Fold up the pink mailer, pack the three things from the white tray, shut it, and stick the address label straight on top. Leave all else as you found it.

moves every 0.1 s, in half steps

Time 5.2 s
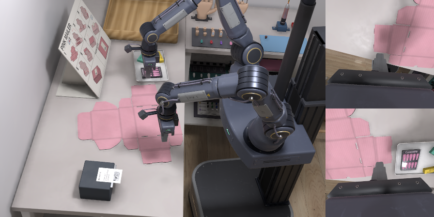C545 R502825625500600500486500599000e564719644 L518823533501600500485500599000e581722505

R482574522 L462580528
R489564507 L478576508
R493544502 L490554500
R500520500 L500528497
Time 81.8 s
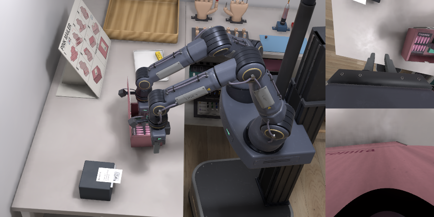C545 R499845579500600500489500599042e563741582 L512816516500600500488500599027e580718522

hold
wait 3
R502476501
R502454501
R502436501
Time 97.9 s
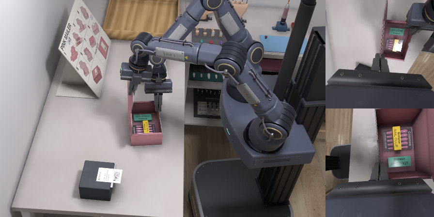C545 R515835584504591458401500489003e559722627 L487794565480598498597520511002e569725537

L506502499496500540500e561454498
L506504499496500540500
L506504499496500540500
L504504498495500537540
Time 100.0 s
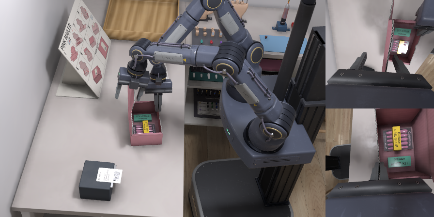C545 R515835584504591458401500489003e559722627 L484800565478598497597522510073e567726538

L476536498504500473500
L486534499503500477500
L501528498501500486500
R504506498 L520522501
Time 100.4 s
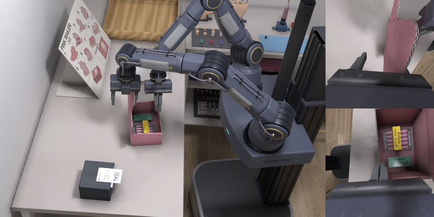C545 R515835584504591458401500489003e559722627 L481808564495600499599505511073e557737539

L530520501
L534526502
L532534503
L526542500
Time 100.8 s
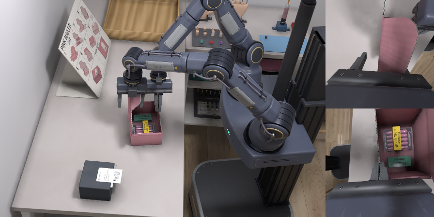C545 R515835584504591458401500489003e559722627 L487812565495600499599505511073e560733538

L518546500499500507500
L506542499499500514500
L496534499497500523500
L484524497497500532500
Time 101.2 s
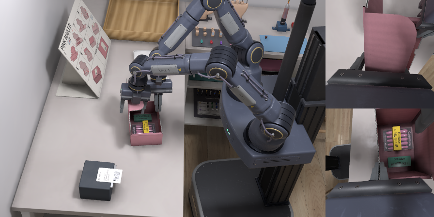C545 R515835584504591458401500489003e559722627 L488819565487599498599514511073e562731538

L476514498497500539500
L471506494496500540500
R504506498500500500524 L476498498496500536503
L503484500498500512500
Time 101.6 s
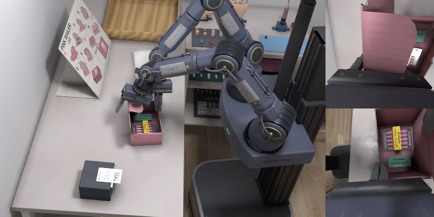C545 R515835584504591458401500489003e559722627 L483821565460592496591540510073e567726541

L530470501501500483500
L540460502505500468500
L540454499508500465500
L532450493511500465500
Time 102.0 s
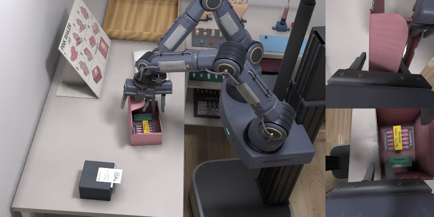C545 R515836584504591458401500490027e559722627 L490812565480598500597520511076e568725536

R502494501 L522450479514502470500
R500476510e514490501 L513466449516502477500
R495454522500500500510e526482509 L511478421517502486500
R475432534504500501500 L509486407516500490500
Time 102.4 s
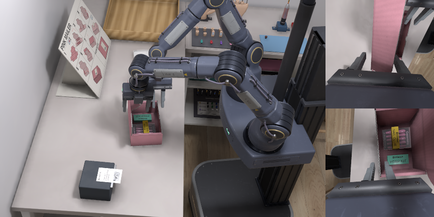C545 R514830587504591458401500489027e562720628 L492806553495599511599504511076e568726526

R450422545512500502500 L508488405518500491461
R437418549514500501500 L492492408517502495500
R431418550514500501500 L480494411514500499500
R428424544514500501500 L483496448508500499500
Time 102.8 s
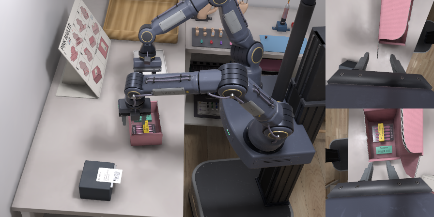C545 R501813596503594467401500489037e566718629 L490804535498598522599500511051e568728514

R421428539514500501500 L495498478
R414452526514500501500e455532466
R415476516514500501500
R445494504510500500500
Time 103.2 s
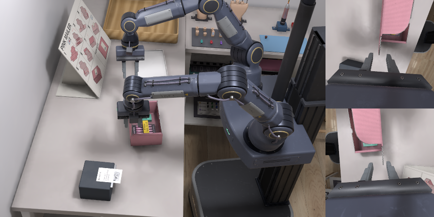C545 R483805601503597477401500489037e558723623 L490804534498597522599500511037e568729513

hold
hold
hold
hold
hold
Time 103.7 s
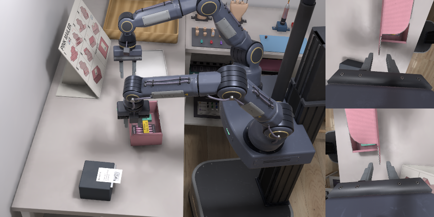C545 R482805601502597478401500489037e556725622 L490804534498597522599500511037e568729513

L502500501
L500500503
R502498501
hold
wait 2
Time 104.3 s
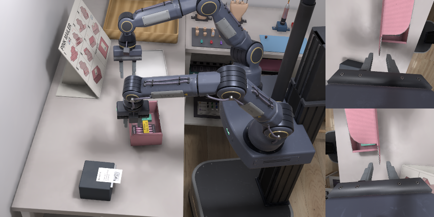C545 R482805601502597478401500489037e556725622 L490805534498597522599500511037e567730513

R503518497499500504500 L502518504499500504500
R501536493499500507464 L501534508499500507464e498500506
R501536493 L501536508
R501522496 L499522507
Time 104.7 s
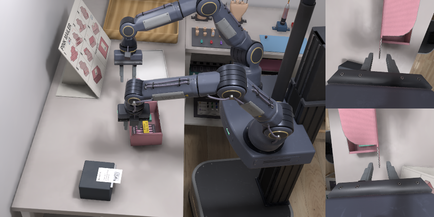C545 R482810600500597477401497489037e556725622 L490810535495597522599503511034e567729514

R501510498 L502512504
R503502500
L503498500
R503498500500502500500 L503498500500498500500
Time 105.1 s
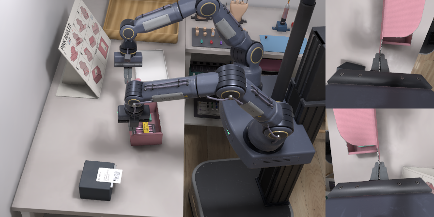C545 R482812600500597477401497489002e555725622 L490811536495597522599503511002e567730514

R507500501500516500500 L507498501500484500500
R513500500498530499500 L513500503501470498500
R517500501498538499500 L515500504501462498500
R517500498500540497500 L516500505501460498500
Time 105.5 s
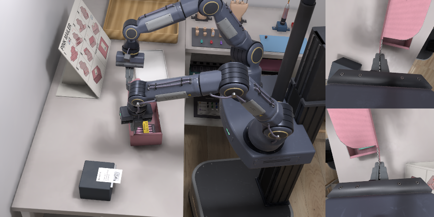C545 R484812600496597477400498507002e558723621 L491812536492597521596502528002e569727514

R517500498500540497500 L515500507501460498500
R517500495500540497500 L516500508501460498500
R517500495500540497500e519492477 L515500510500460497500
R515500494500540497500 L515500510500460497500
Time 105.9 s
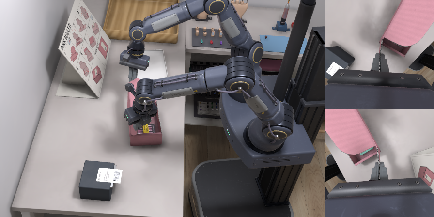C545 R487812599491597479406499535002e563721619 L494812538487597519584501554002e573724517

R516500493501540498500 L512500510500460497500
R515500491500540500500 L514500511500460500500
R516500490500540500500 L514500511500460500500
R514500489500540500500 L513500513500460500500
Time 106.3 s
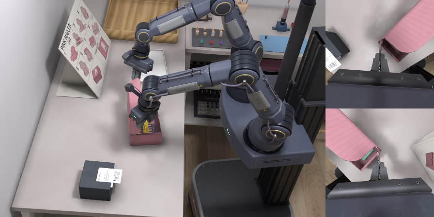C545 R490812597486597482420499560002e568719614 L496812540482597515565501576002e577720521

R514500489501540498500 L511500514501462498500
R512500489501540498500 L511498514500460497500
R512500489500538497500 L509500515498460499500
R513500487500540500500e519504458 L509500515500460500500
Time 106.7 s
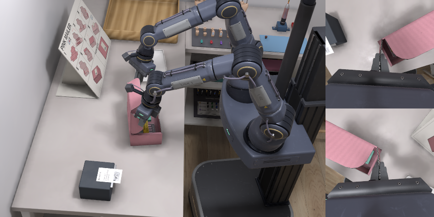C545 R492812595482597486440500580002e572718609 L498812542479597509541500591002e579718526

R511500486500540500500e521506455 L507500516500462500500
R511500486499540502500e520508457 L507500516500460500500
R511502486499538504500 L509502518501462506500
R513504487498538509500 L512504517501462508500
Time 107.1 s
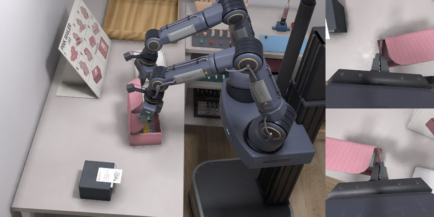C545 R494812593478597491462500593002e578719600 L499812545477597504517500598002e581716533

R516506487497536513500 L514506517501464514500
R517508488496534517500 L514508517500466518500
R519512490494528523500 L517512514501472524500
R519516492494520529500 L518516510500478528500
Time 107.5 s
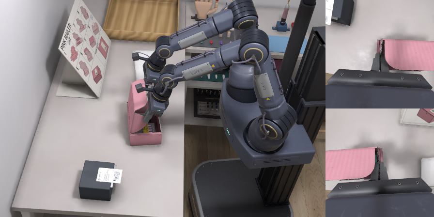C545 R497813590465594496487500599002e586719594 L501813548465594497492501600002e587714541

R523520498493510533500 L522520508501488534500
R523522501495504537500 L522524505498494537500
R522524502495500537500 L522526505495500537500
R519526505498498537500 L519526502495502537500
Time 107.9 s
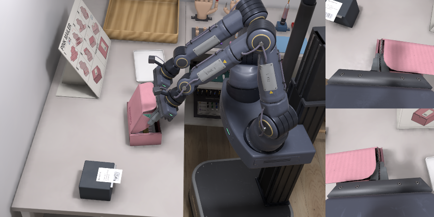C545 R501818589440580494494502600002e592716596 L506818550440580492485498599002e594714555

R516528505500496538500 L517528501494504539500
R513526506501496534500 L514526501493504533500e501552607
R509516502499498523500 L510516500495504522500e495538563
Le495516522
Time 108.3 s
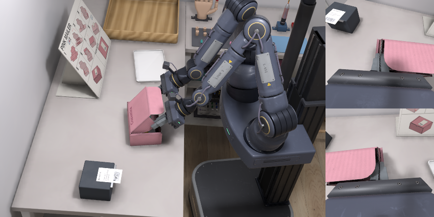C545 R504823590422563492491501600002e584716602 L509823550423563491488499599002e596723576

R501500498 L503500500500500500500
hold
hold
L502500501500500500522
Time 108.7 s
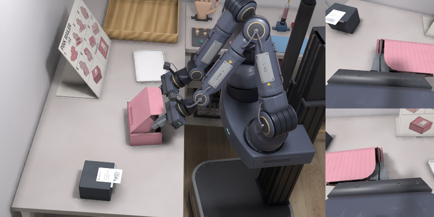C545 R504823590422562492491501600002e583716602 L509823550423563491488499599002e596723577

hold
hold
hold
L501498498
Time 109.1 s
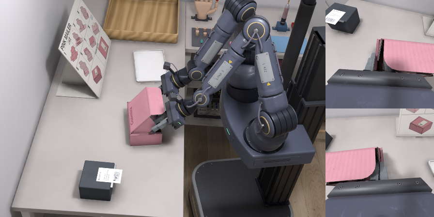C545 R504823590422562492491501600002e583716602 L509823550423563491488499599024e596723577

hold
L506496499
L521484499
L538468500
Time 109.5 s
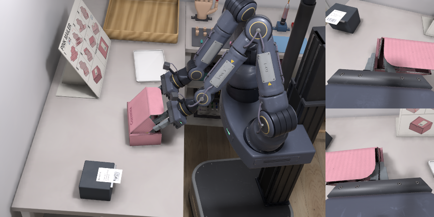C545 R504823590422563492491501600002e584716602 L510822550423563491488499599024e597722577

L546462501
L541468500500502500500
L529476493496512492500
L517482483495524483500
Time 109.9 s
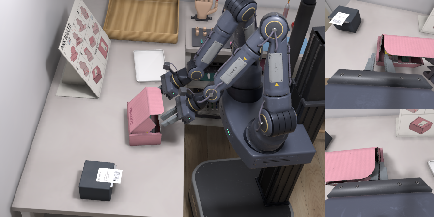C545 R504823590422562492491501600002e584716601 L518815549425566495494501600024e608716570

L512484476494532479500
L510484475494534479500
L509482479494532479500
L507478482494532479500
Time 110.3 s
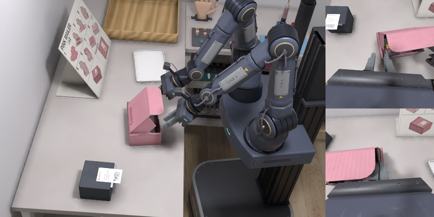C545 R504823590422562492491501600002e584716601 L520813545434575507514504599024e608707538

L502474488494530482500
L497470495494528482500
L495470506494530482500
L493472515494532479531
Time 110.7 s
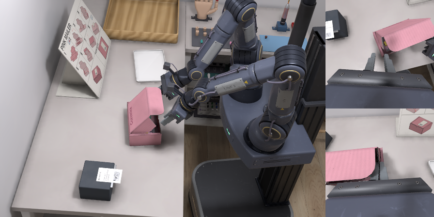C545 R504823590422563492491501600002e584716601 L519806544449584517538505592024e608709514

L489476522494534479500
L488480524494534479500
L490482525494534479500
L491482526494532479500
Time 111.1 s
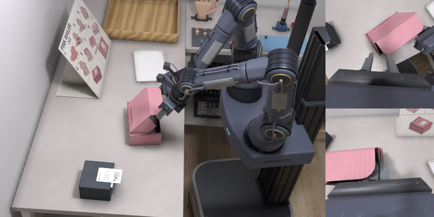C545 R504823590422563492491501600002e584716601 L517803547465591522557502582035e602711512

L491482526494532479500
L490486525494532479500
L488490527494534479500
L489494530494532479500
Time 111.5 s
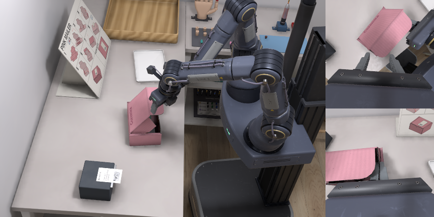C545 R504823590422563492491501600002e584716601 L514800553484596524574495567055e592714515

L490496531494532479500
L492500529495532481500e441524532
L492502529494532479500
L493506531494532479500
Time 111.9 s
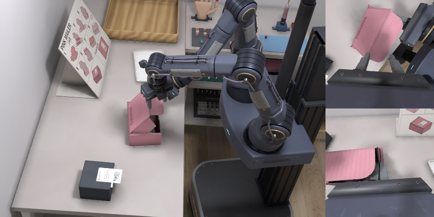C545 R504823590422563492491501600002e584716601 L512800559507598521587484546055e580719520

L493506531494532479500
L494508529494532479500
L494508529492532481500
L494508529492532481500
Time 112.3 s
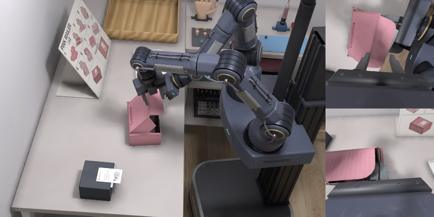C545 R504823590422563492491501600002e584716601 L510801564523596514592474529055e568726528

L492508529494532482500
L489510532495530481500
L493518525497520487500
R502500501498500499522 L497526513
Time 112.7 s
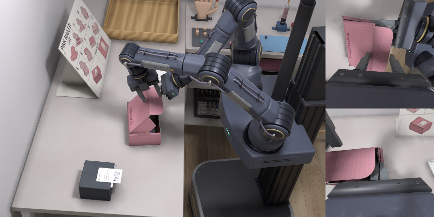C545 R504823590422562492491501600002e584716601 L508805571537593505592463511055e557736536

L502520501500502500500
L503510500
hold
hold
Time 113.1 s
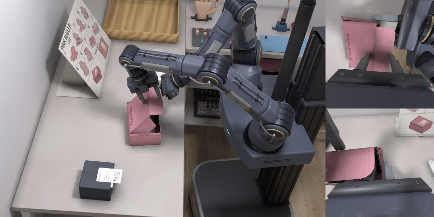C545 R504823590423563492491501600024e584716602 L508807571537593504592463511055e557737537

hold
hold
R516486503
R533472507500500500476
R543464507
